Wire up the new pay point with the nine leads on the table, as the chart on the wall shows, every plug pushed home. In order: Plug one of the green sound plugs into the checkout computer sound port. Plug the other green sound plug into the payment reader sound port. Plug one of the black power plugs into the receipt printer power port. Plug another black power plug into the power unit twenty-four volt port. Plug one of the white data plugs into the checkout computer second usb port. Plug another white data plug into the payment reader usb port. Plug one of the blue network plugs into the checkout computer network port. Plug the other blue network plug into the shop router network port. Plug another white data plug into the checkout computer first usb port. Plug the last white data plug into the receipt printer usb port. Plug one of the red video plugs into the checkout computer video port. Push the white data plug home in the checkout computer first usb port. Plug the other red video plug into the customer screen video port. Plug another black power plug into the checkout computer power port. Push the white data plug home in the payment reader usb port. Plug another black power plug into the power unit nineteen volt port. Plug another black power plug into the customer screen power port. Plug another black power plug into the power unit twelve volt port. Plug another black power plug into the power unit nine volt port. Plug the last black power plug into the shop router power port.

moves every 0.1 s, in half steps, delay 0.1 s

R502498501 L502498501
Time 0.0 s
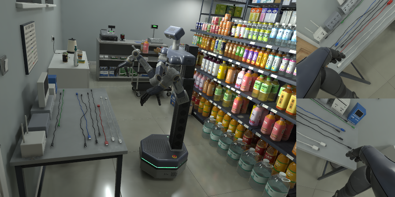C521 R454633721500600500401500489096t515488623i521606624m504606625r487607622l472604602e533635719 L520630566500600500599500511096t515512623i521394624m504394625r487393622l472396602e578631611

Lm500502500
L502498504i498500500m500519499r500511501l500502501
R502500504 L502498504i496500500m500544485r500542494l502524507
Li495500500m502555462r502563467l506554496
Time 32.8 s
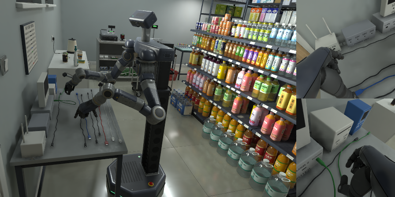C521 R356660644478595479435502576010t517529606i517565608m506543574r490540566l479539560e435637691 L425644528489594533595500532071t515512623i515394624m506456574r490460566l479461560e527629523

R529482518499464502500
R529482518499464502500
R528484515499464502500e543510529
R528482515499464502500
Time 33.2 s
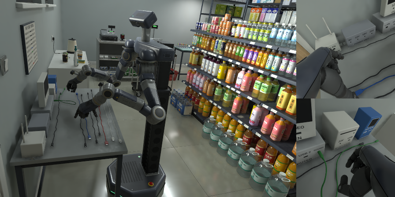C521 R363656647484595473417502556010t517529606i517565608m506543574r490540566l479539560e446640697 L425644528489594533595500532071t515512623i515394624m506456574r490460566l479461560e527629523

R529482518499462502500
R529482518498462499500
R530482517498464499500
R527482517499464502500
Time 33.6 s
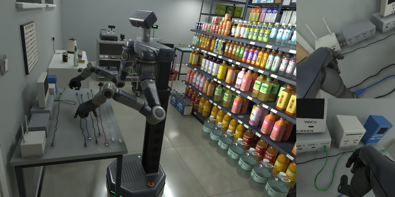C521 R369652650492595469405502530010t517529606i517565608m506543574r490540566l479539560e455641701 L425644528489594533595500532071t515512623i515394624m506456574r490460566l479461560e527629523

R527484517499464502500e526494526
R528482515499464502500e521490530
R530482517499462502500
R530482517497462500500
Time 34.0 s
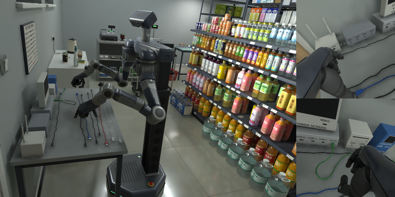C521 R375648654499594467400500503010t517529606i517565608m506543574r490540566l479539560e460640707 L425644528489594533595500532071t515512623i515394624m506456574r490460566l479461560e527629523

R527482517498464499500
R527482517500464500500
R527484514499466502500
R519490508497478500500
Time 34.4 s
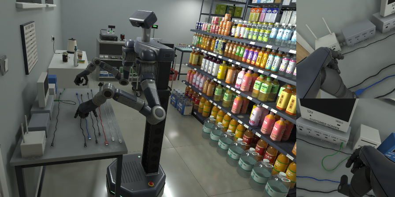C521 R382645657508594467403500475010t517529606i517565608m506543574r490540566l479539560e462637712 L425644528489594533595500532071t515512623i515394624m506456574r490460566l479461560e527629523

hold
hold
hold
hold
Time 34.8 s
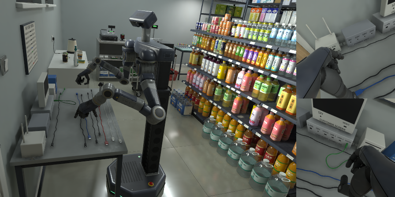C521 R383644658510594467405500469010t517529606i517565608m506543574r490540566l479539560e462637712 L425644528489594533595500532071t515512623i515394624m506456574r490460566l479461560e527629523

hold
B501498496
B503495489
B505491481
R499500504500500500500 B507488473
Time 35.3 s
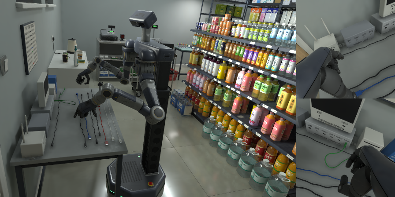C521 R383644661509594467404500472010t517529606i517565608m506543574r490540566l479539560e463637715 L422644530490594533596500530071t515512623i515394624m506456574r490460566l479461560e522629524

B508484466
B510481459
B511478452
R500500503 B513475446
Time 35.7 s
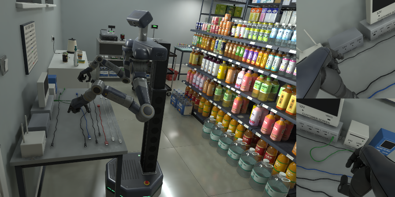C521 R381644681506594466402500482010t517529606i517565608m506543574r490540566l479539560e468637727 L406644547493594534598500519071t515512623i515394624m506456574r490460566l479461560e502629529

B514472440
B515469435
B516467431
B517466427
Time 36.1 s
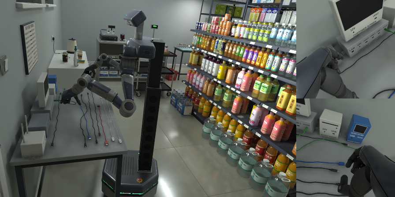C521 R384644715499594466400500501010t517529606i517565608m506543574r490540566l479539560e478637744 L383644578500594535600500500071t515512623i515394624m506456574r490460566l479461560e474629543

B517464423
B518462420
B518462419
B518462418
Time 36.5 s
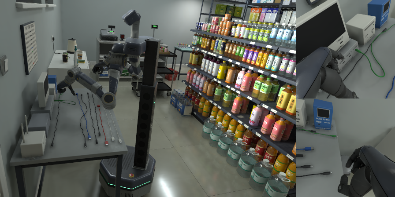C521 R397644755491594467403500525010t517529606i517565608m506543574r490540566l479539560e495637761 L363644623508594534597500476071t515512623i515394624m506456574r490460566l479461560e443629568

B518461418
B519461418
B518462419
B517463421
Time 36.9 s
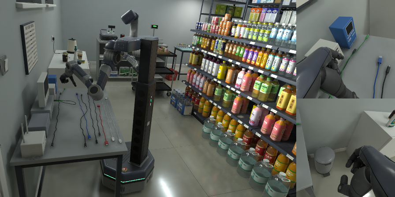C521 R420644793483594470412500548010t517529606i517565608m506543574r490540566l479539560e517637775 L354644673516594530588500453071t515512623i515394624m506456574r490460566l479461560e418629600

B517464424
B517466428
B516468432
B514471437
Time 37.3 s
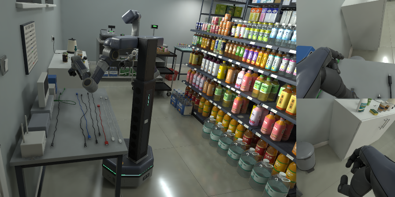C521 R449644822477594475426500567010t517529606i517565608m506543574r490540566l479539560e539637782 L358644720523594526575500434071t515512623i515394624m506456574r490460566l479461560e403629634

B513473442
B512476448
B511479454
B510482461
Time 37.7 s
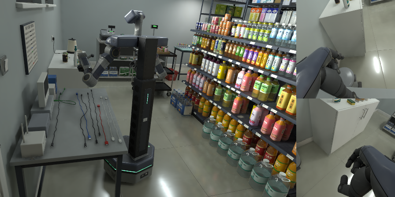C521 R475644839473594479438500579010t517529606i517565608m506543574r490540566l479539560e555637783 L368644754527594521563500422071t515512623i515394624m506456574r490460566l479461560e398629660

B508485468
B506489476
B504493483
B502496491
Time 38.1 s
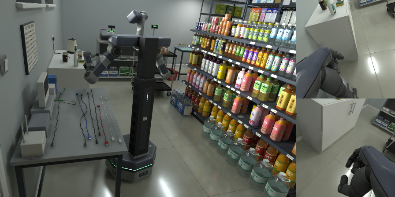C521 R489644846471594481446500584010t517529606i517565608m506543574r490540566l479539560e563637783 L375644771529594519555500417071t515512623i515394624m506456574r490460566l479461560e396629672

hold
hold
hold
hold
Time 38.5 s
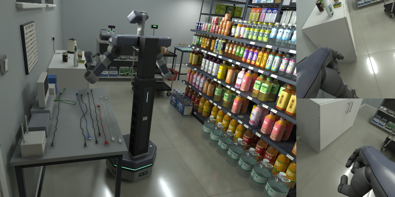C521 R491644846471594482446500584010t517529606i517565608m506543574r490540566l479539560e564637783 L375644773529594519555500416071t515512623i515394624m506456574r490460566l479461560e396629673

hold
L480512473500484500500t500496501i500504501
L457526447500468500500t500488501i500511501
L450528437500464500500i500511501
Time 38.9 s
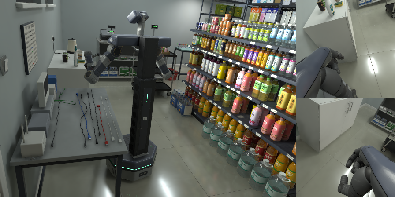C521 R491644846471594482446500584010t517529606i517565608m506543574r490540566l479539560e564637784 L372646769527594521561500421068t515510624i516397625m506456574r490460566l479461560e402632670

L450528439500464500500t500489499i500514495e554518480
L456522451502470501500t500490494i500513488e544516490
L465514463500478503500t500487487i500514483e557546541
L470514466500480500500t501488484i501510487e568562576
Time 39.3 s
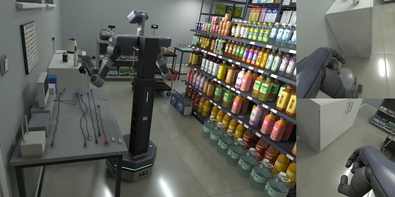C521 R491644846471594482446500584010t517529606i517565608m506543574r490540566l479539560e564637784 L361652758521594528579501438041t515494621i516417617m506456574r490460566l479461560e415639671

L469520461498476499500t501490488i501510494e562550574
L460522449498470499500t501488494i501510499e553534563
L452524441500464500500i501505500e542526555
L448526438500462500500t501491499i501505500e532518548
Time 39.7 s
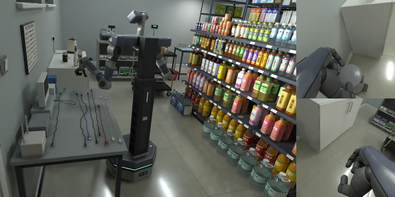C521 R491644846471594482446500584010t517529606i517565608m506543574r490540566l479539560e564637783 L353656748516593532590500456020t517479607i517430608m506456574r490460566l479461560e427647686

L448526438499464502500t500498498i501505498m500500499r500500499l500500499e521512540
L448526438499464502500t500504500i500502500m500500501r500500499e514508532
L449526441500462500500t500500501i500501500m500500501r499500500e507506527
L449528441500462500500t500498501m500500501r500500501e502504521
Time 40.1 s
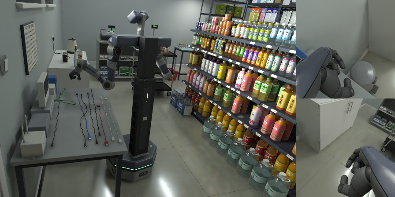C521 R491644846471594482446500584010t517529606i517565608m506543574r490540566l479539560e564637784 L341662735506593535598500482016t517476606i518434607m506457574r490460566l479461559e430649693

L449532441500464500500t501496500e500502517
L450534442500464500500t500492497i501509497m500500499r500500499e498502516
L454536444499462502500t500498499i500500501m500500499r500500499e495502514
L454538444499462502500t501494498i501505498m500500499e493502507
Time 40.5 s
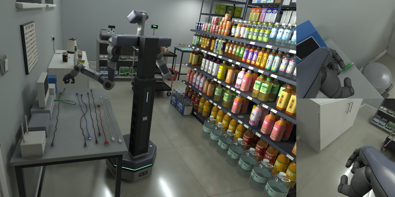C521 R491644846471594482446500584010t517529606i517565608m506543574r490540566l479539560e564637783 L329669723497593536599499510007t517470606i518438606m506457574r490460566l479461559e429650697

L461532455499470502500t500503501i499496501m500500501l500500501
L481514479502484501500i499497501r500500501
L496502495
L501498498499500502500
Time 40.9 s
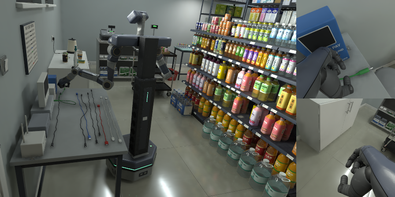C521 R491644846471594482446500584010t517529606i517565608m506543574r490540566l479539560e564637784 L322675715490593535596499528010t517471606i517435608m506457574r490460566l479461560e428650697

hold
L499504509
L494516525500502500500
L490524537
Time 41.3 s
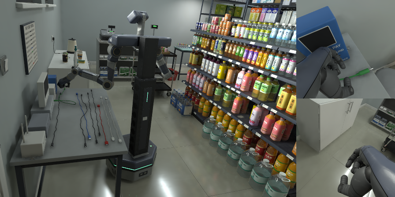C521 R491644846471594482446500584010t517529606i517565608m506543574r490540566l479539560e564637784 L322676717490593534596500527011t517472606i517434608m506457575r490460566l479461560e427650697

L489526539500502500500
L492526531
L496528516
L499526504499500502500
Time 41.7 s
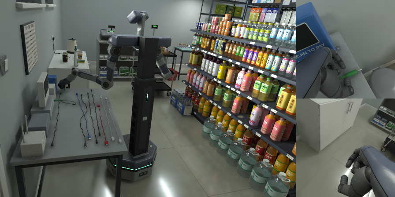C521 R491644846471594482446500584010t517529606i517565608m506543574r490540566l479539560e564637784 L320682725491593534597500526011t517472606i517434608m506457575r490460566l479461560e426649697

L501522498
L501514498
Lt500500501
Lt500496501i501505500
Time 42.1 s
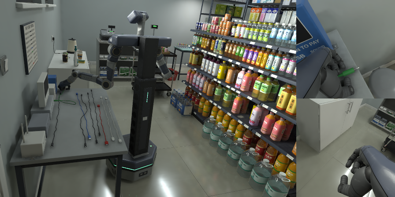C521 R491644846471594482446500584010t517529606i517565608m506543574r490540566l479539560e564637784 L320685725489593534597501526011t518472605i517434607m506457575r490460566l479461560e426649697

hold
hold
Lt499497501i500504501
Li500504501
